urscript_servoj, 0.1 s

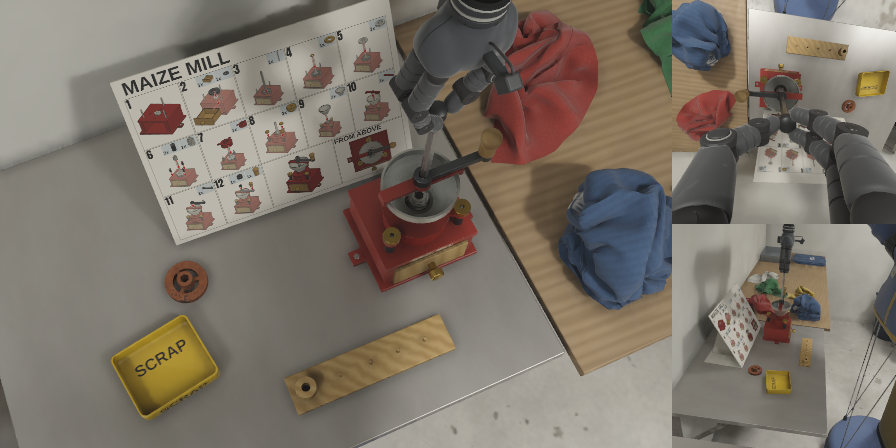R joints 134 51 -123 124 -73 23 74, 625 -287 399, 2 8 -100, 8 99 8, 11, tips 0 -16 176, 15 17 177, -15 18 177. Torso joints 768. Base. Camera 249 66 1213, 35 -19 -92, -50 -86 -1
servoj([2.3412, 0.8931, -2.1503, 2.1701, -1.2726, 0.4073, 1.2999])
rq_move(236)
set_thumb([0.000, -0.016, 0.176])
set_index([0.015, 0.017, 0.177])
set_middle([-0.015, 0.018, 0.177])
set_torso([0.768])
set_base([0.000, 0.000, 0.0000])

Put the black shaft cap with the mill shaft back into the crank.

servoj([2.3341, 0.8939, -2.1505, 2.1727, -1.2689, 0.3996, 1.3022])
rq_move(255)
set_thumb([0.000, 0.002, 0.168])
set_index([0.015, 0.005, 0.172])
set_middle([-0.015, 0.003, 0.172])
set_base([0.000, 0.000, 0.0001])
